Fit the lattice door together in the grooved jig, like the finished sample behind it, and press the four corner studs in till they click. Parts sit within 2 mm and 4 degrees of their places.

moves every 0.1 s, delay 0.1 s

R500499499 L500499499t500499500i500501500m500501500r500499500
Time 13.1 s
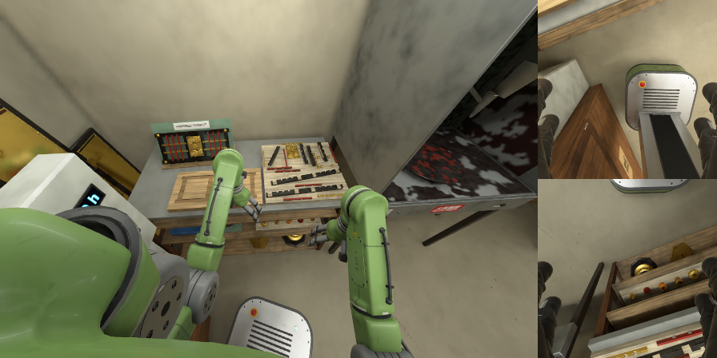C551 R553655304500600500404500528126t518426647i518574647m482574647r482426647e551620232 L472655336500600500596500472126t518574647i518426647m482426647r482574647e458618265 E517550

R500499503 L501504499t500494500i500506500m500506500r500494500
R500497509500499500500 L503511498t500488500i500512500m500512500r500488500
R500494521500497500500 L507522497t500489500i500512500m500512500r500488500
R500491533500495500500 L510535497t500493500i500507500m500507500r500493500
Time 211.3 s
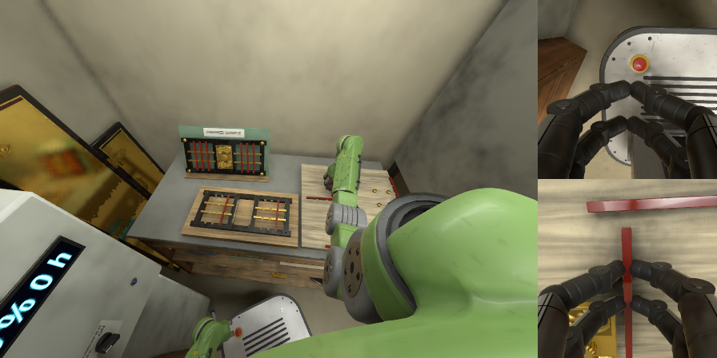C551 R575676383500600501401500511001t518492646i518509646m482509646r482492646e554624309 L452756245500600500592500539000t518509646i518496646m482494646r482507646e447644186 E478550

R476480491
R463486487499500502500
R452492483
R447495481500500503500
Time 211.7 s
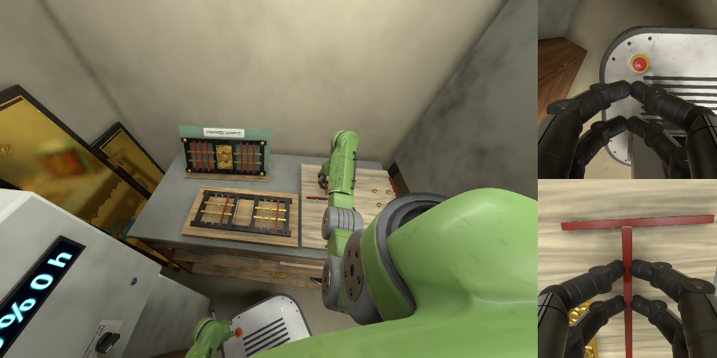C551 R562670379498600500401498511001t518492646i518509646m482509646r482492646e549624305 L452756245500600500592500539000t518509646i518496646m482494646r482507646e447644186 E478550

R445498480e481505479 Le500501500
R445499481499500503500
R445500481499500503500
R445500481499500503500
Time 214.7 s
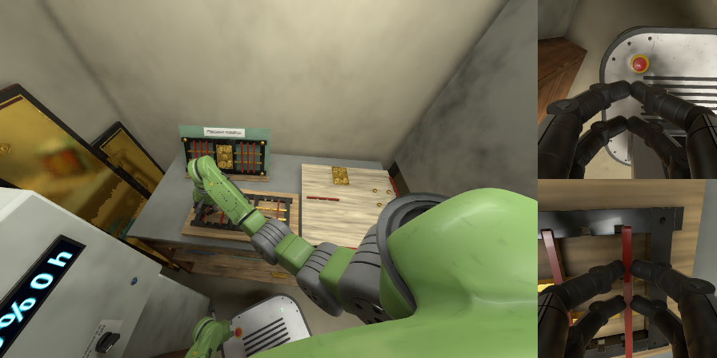C551 R435671347480598500403480511001t518492646i518509646m482509646r482492646e503628297 L452755245500600500592500539000t518509646i518496646m482494646r482507646e448644186 E478550

hold
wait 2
R501501498500499500500
R502503497501498500500
R502505498
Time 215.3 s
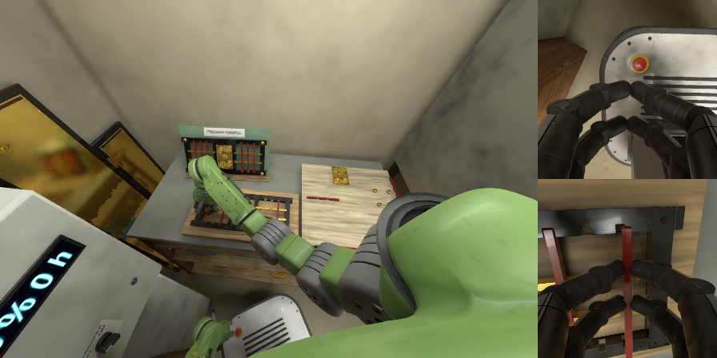C551 R435672347480598500402480510001t518492646i518509646m482509646r482492646e504628296 L452755245500600500592500539000t518509646i518496646m482494646r482507646e448644186 E478550

R501505500
R501504502
R502501503
R502500502501500500500
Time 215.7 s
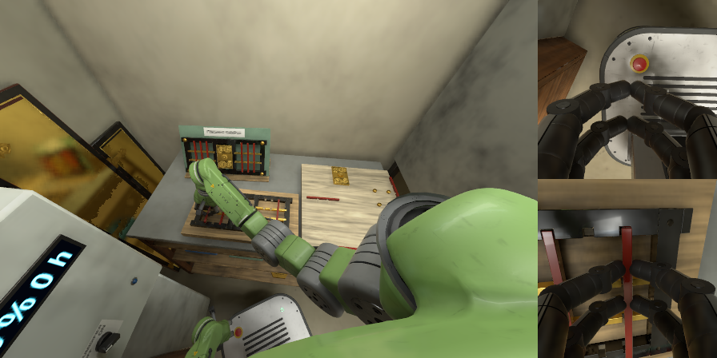C551 R435674347480598500402480509001t518492646i518509646m482509646r482492646e504629296 L452755245500600500592500539000t518509646i518496646m482494646r482507646e448644186 E478550

R502501500502500500500t500525485i500462473
R503501500
R504501500
R503502500500501495500
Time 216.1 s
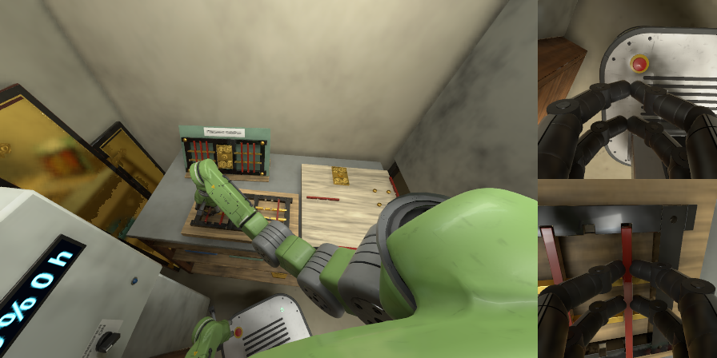C551 R436674348480598502402480509001t519492646i518509646m482509646r482492646e504629296 L452756246500600500592500539000t518509646i518496646m482494646r482507646e448644186 E478550

R500502500499500489500
R498504500499500486500
R497504499498500486500
R498502498499500491500
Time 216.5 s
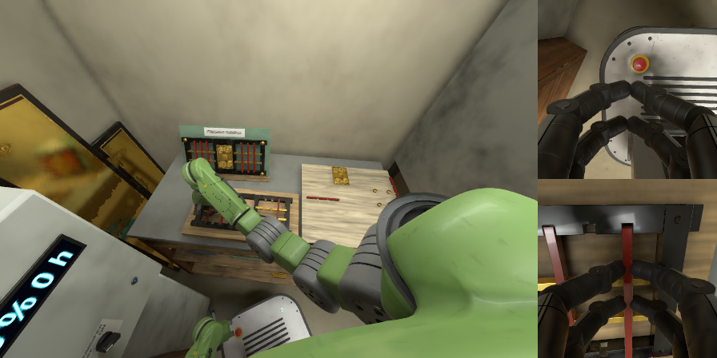C551 R436675348495600501401495509001t519492646i518509646m482509646r482492646e497623299 L452756246500600500592500539000t518509646i518496646m482494646r482507646e448644186 E478550

R500500497
R501500496
R501499496
R501500496
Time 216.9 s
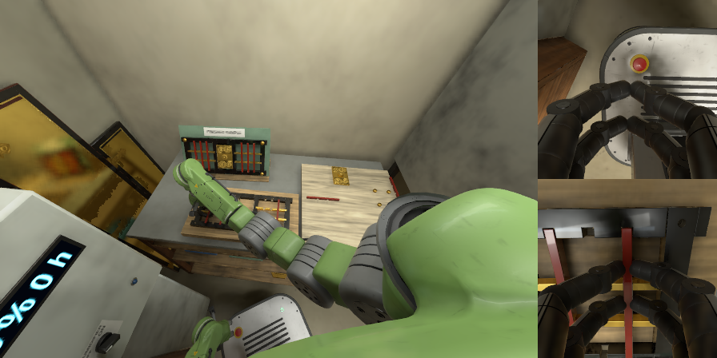C551 R435676347500600501400500509001t518492646i518509646m482509646r482492646e495622298 L452755245500600500592500539000t518509646i518496646m482494646r482507646e448644186 E478550

hold
R501503498
R501504500
R501503500
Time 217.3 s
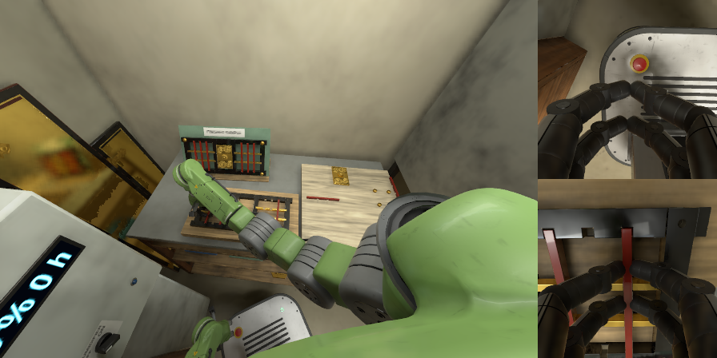C551 R435676347500600501400500509001t518492646i518509646m482509646r482492646e495622298 L452755245500600500592500539000t518509646i518496646m482494646r482507646e448644186 E478550

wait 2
Rt500519489i500469481m500471482r500529482
Rt500507497i500489495m500489495r500511495
Rt500499500i500501500m500501500r500499500
Rt500499500
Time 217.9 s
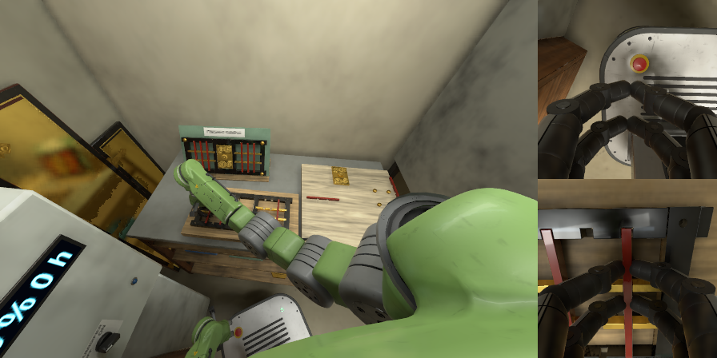C551 R435677347500600500400500509004t518491646i518510646m482510646r482490646e495622299 L452756245500600500592500539000t518509646i518496646m482494646r482507646e448644186 E478550

Rt500499500i500501500m500501500r500499500
Rt500498500i500502500m500502500r500499500
Rt500496500i500504500m500504500r500496500
R501499500t500495500i500505500m500505500r500495500
Ri500503500m500503500
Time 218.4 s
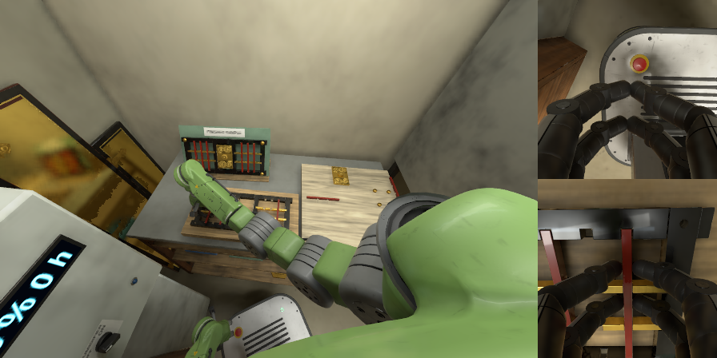C551 R435677347500600500400500509011t518487646i518514646m482513646r482487646e495622299 L452755245500600500592500539000t518509646i518496646m482494646r482507646e448644186 E478550

hold
R501498500m500501500
R501493500
R501487500
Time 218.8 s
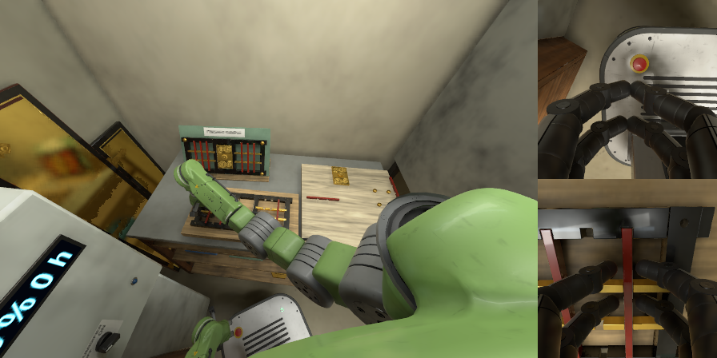C551 R435677347500600500400500509015t518484646i518515646m482515646r482484647e495622299 L452755245500600500592500539000t518509646i518496646m482494646r482507646e448644186 E478550

R502485499500501500500
R506488500500502500500
R517488502500506500500
R529488504500510500500i500501500m500501500
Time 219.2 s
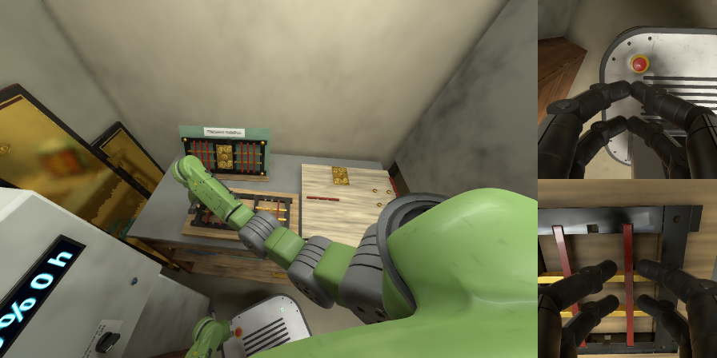C551 R436672347500600501401500510016t518484646i518516646m482516646r482484647e496621299 L452756245500600500592500539000t518509646i518496646m482494646r482507646e448644186 E478550

R542490507500515500500
R551495508499518500500
R555498509499520500500
R555499509499520499500
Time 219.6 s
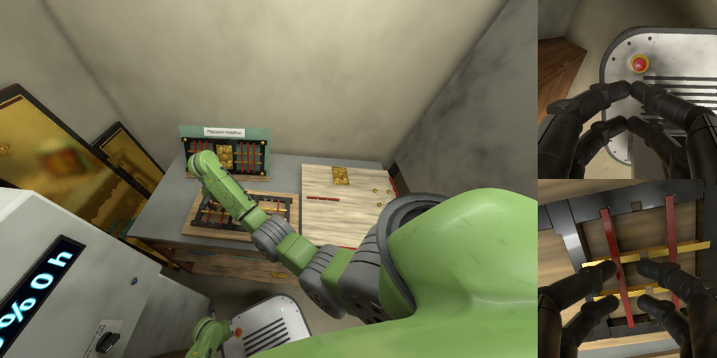C551 R454668350499600501405499533016t518484646i518516646m482517646r482484647e509626297 L452755245500600500592500539000t518509646i518496646m482494646r482507646e448644186 E478550

R555499509500520499500
R556500509500520499500
R556500509500520499500e527501492 Le500500501
R555500508499521499500e525498493
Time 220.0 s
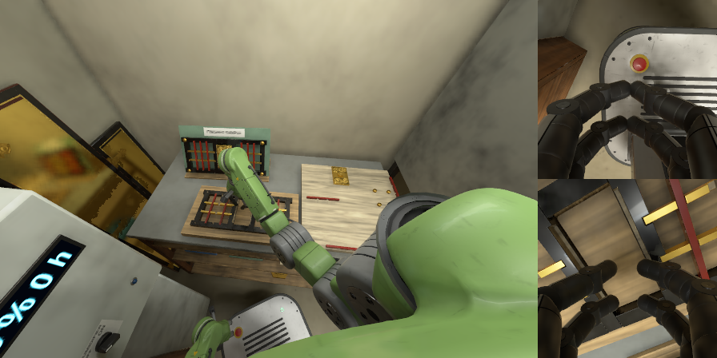C551 R476668354499600501418499558017t518484646i518516646m482517646r482484647e520629293 L452756245500600500592500539000t518509646i518496646m482494646r482507646e448644186 E478550

R555500508499521499500e523497493 Le500499501
R555500509500520499500e522497493 Le500501500
R556500509500520499500e520499495
R555500509500520499500e518500497
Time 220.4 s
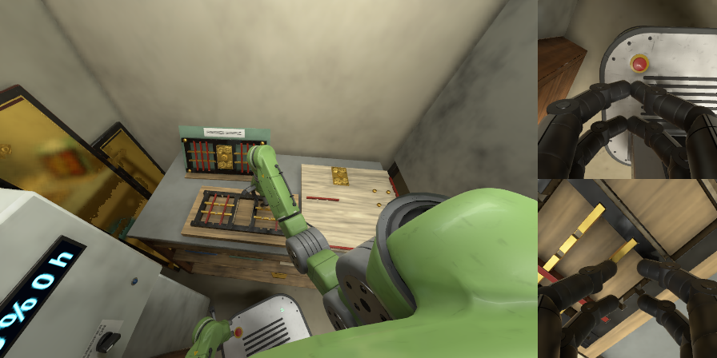C551 R496668358499600500436499577017t518484646i518516646m482517646r482484647e528629291 L452756245500600500592500539000t518509646i518496646m482494646r482507646e447644186 E478550

R555500509500520499500e517501499
R554500508500520499500e516497499 Le500500499
R554500508500520499500e515496501
R554500508500520499500e515497504
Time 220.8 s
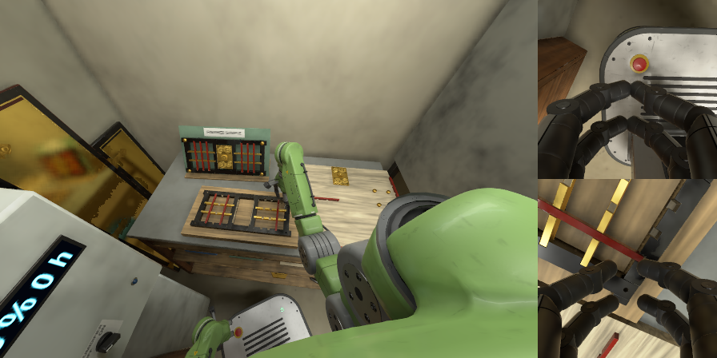C551 R521668362499600500464500593017t518484646i518516646m482517646r482484647e536628290 L452756245500600500592500539000t518509646i518496646m482494646r482507646e447644186 E478550

R555499509500520499500e515498507
R554499509500520499500e515498508
R552499508500519499500e515498509
R548500507500518499500e514498508
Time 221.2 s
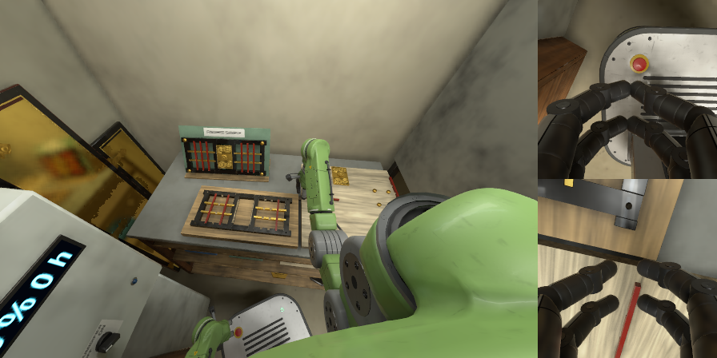C551 R541668366500600500488500599017t518484646i518516646m482517646r482484647e541628292 L452756246500600500592500539000t518509646i518496646m482494646r482507646e447644186 E478550

R537500505500514499500e511498507
R524499504501509499500e508499505
R511499502e504501503 Le500498501
R503499500
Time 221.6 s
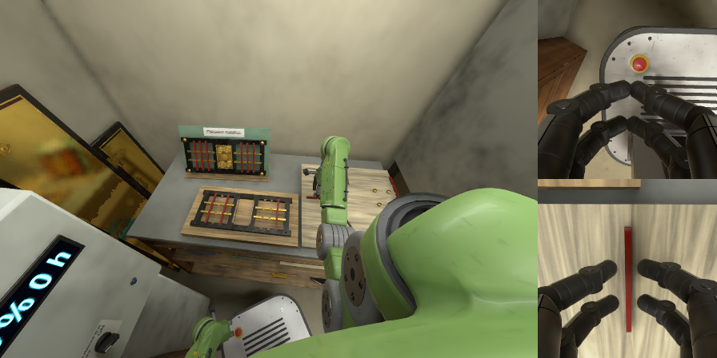C551 R557668369500600500509500600017t518484646i518516646m482517646r482484647e546626296 L452755245500600500592500539000t518509646i518496646m482494646r482507646e447644186 E478550

R500499499500500500500
hold
hold
hold
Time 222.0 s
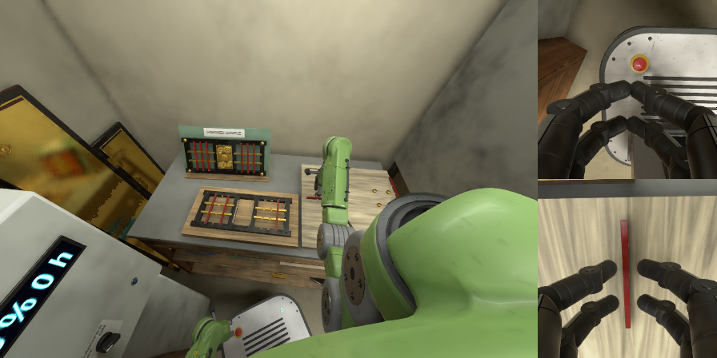C551 R558669369500600500509500600017t518484646i518516646m482517646r482484647e546627296 L452756245500600500592500539000t518509646i518496646m482494646r482507646e447644186 E478550

hold
R499499499
R499499498
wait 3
R499503499
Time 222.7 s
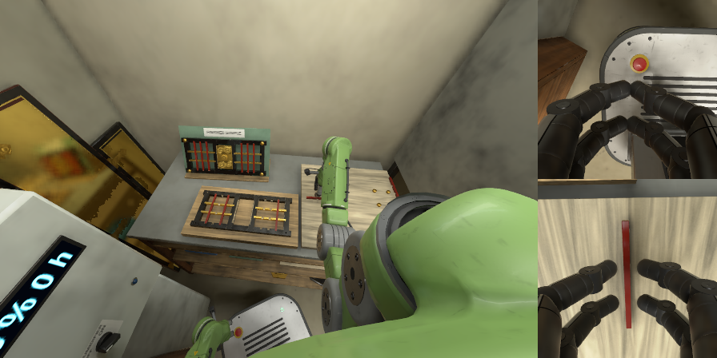C551 R557669369500600500509500600017t518484646i518516646m482517646r482484647e546627295 L452756245500600500592500539000t518509646i518496646m482494646r482507646e447644186 E478550

R499507499
R499512499
R499515499
R499517499
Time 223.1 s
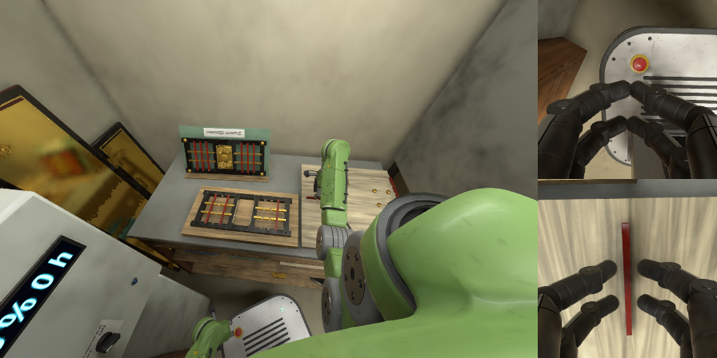C551 R557673368500600500509500600017t518484646i518516646m482517646r482484647e546630295 L452756245500600500592500539000t518509646i518496646m482494646r482507646e447644186 E478550

R500517499
R500514499
R500510499t500502500i500498500m500498500r500503500
R500505499t500504500i500495500m500496500r500505500
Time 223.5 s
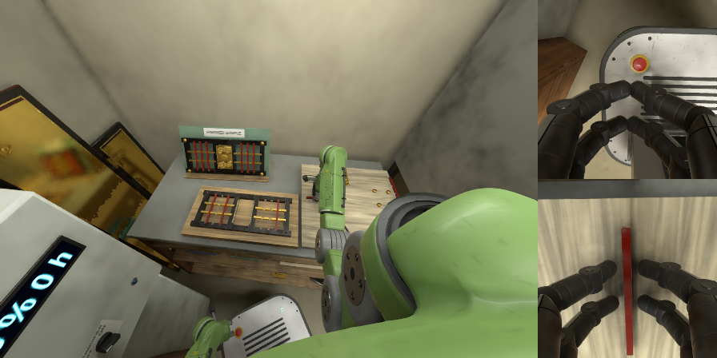C551 R557679368500600500509500600016t518484646i518516646m482516646r482484647e546633294 L452756245500600500592500539000t518509646i518496646m482494646r482507646e447644186 E478550

R500502499t500504500
Rt500504500i500495500m500496500r500505500
Rt500504500i500495500m500496500r500505500
Rt500504500i500495500m500496500r500505500
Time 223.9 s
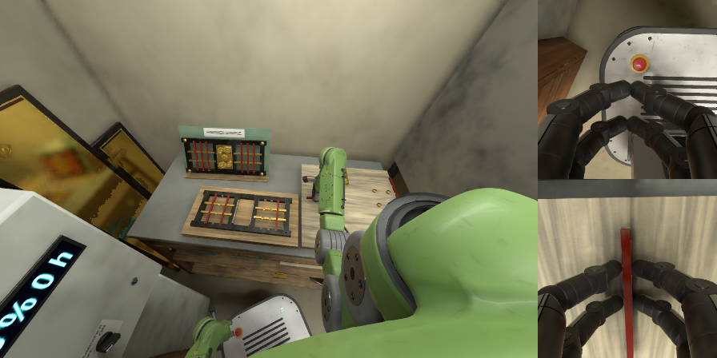C551 R557680368500600500509500600006t518489646i518511647m482512646r482489647e546633294 L452756246500600500592500539000t518509646i518496646m482494646r482507646e447644186 E478550

Rt500499500i500500499m500495500r500502500
Rt500510495i500485493m500486493r500515493
R500496499t500520489i500471483m500472484r500529483
R499491499t500528483i500462474m500463474r500539472
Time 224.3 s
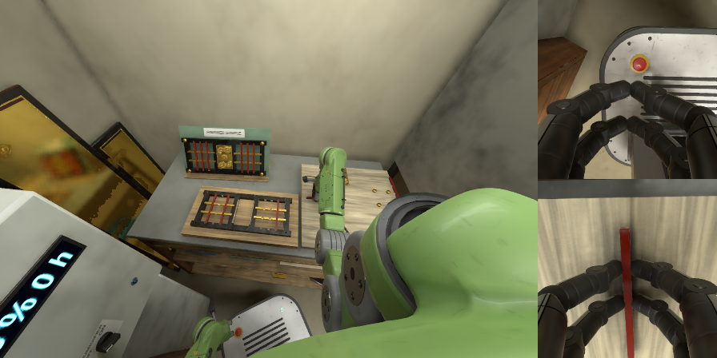C551 R557679368500600500509500600003t518491646i518509646m482510646r482491646e546633294 L452756245500600500592500539000t518509646i518496646m482494646r482507646e447644186 E478550

R496483499500499500500i500463475r500538473
R491479498500496500500r500537474
R479480496500492501500
R468486493500487502500
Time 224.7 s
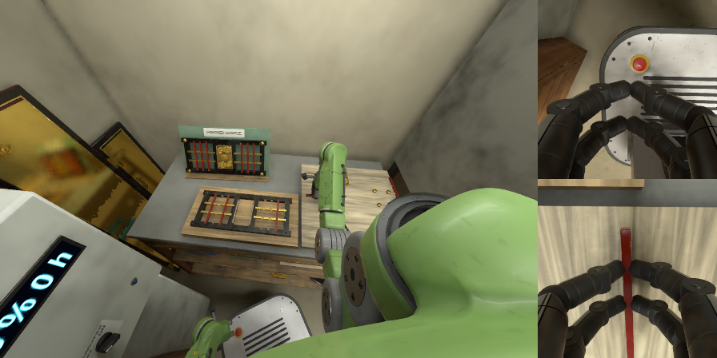C551 R553672368500600500504500600001t518492645i518509646m482509645r482492646e545630294 L452756245500600500592500539000t518509646i518496646m482494646r482507646e447644186 E478550

R458492491500484502500
R453495490500482502500
R451498490500481503500
R451499490501480503500
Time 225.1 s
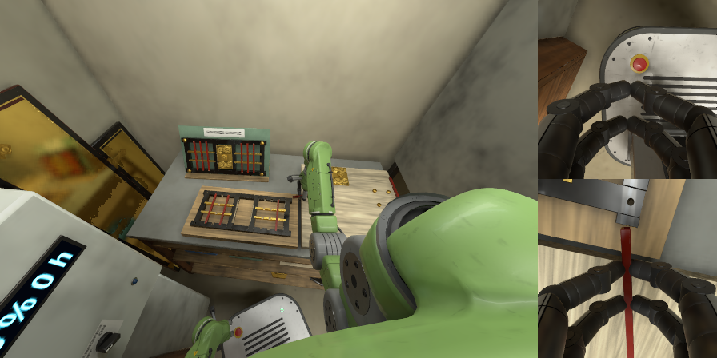C551 R537670364497600500482499598001t518492645i518509646m482509645r482492646e541630291 L452756245500600500592500539000t518509646i518496646m482494646r482507646e447644186 E478550

R451500490501481503500
R451499490501481503500
R451499490501481504500e489499498
R451499490501480504500e489499499
